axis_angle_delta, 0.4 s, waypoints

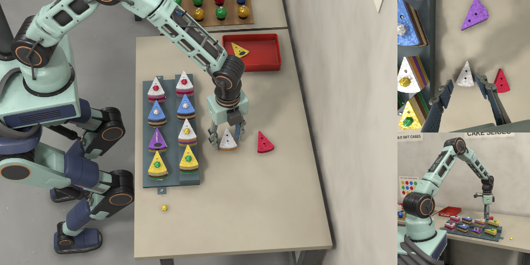R 495 -276 37, 0 0 -100, 98 20 0, 61. Base. Camera 248 -1153 1365, 11 56 -82, 98 -21 -2

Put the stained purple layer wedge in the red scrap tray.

position: -2.0 0.3 6.1; rotation: -0.28 0.08 0.96 0.2
base: 0.0 0.0 0.0
